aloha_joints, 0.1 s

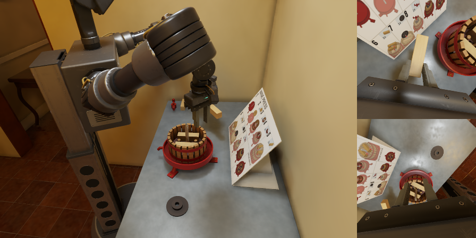R joints 139 47 -123 137 -70 25 -114, 380 -309 333, 0 0 -100, -94 -33 0, 34. L joints 101 15 -116 100 -38 0 -87, 547 0 188, 15 -45 -88, -98 -15 -9, 29. Torso joints 748. Base. Camera 164 -901 783, 18 80 -57, 96 -26 -7
[1.770, 0.264, -2.029, 1.743, -0.664, 0.006, -1.515, 0.27, 2.420, 0.815, -2.150, 2.387, -1.222, 0.435, -1.996, 0.31, 0.748, 0.000, 0.000, 0.000]

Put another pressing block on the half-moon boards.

[1.796, 0.195, -1.989, 1.775, -0.679, 0.078, -1.540, 0.00, 2.419, 0.816, -2.151, 2.387, -1.222, 0.434, -1.997, 0.31, 0.748, 0.000, 0.000, 0.000]
